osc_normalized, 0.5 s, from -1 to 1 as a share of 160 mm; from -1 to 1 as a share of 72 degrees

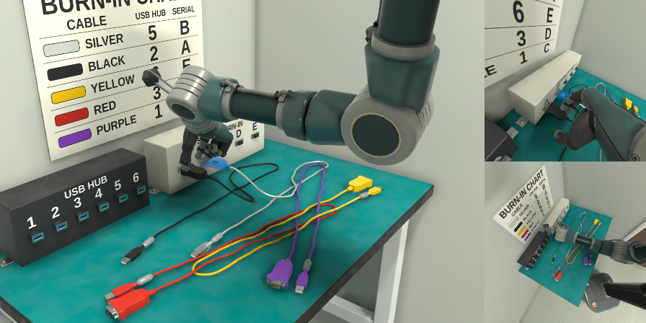R 310 -583 92, 29 -20 -93, -55 -83 1, 40, tips 15 19 124, 24 74 125, 6 74 125, -10 40 65, -22 39 58. Base. Camera 260 335 486, -5 -92 -40, -100 5 0

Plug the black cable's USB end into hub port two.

[0.106, 0.313, 0.001, -0.002, -0.030, 0.413, 0.17, 0.000, 0.000, 0.000, 0.000, 0.000, 0.000, 0.000, 0.000, 0.000, 0.000, 0.000, 0.000, -0.001, 0.000, 0.007, 0.000, 0.000, 0.000]
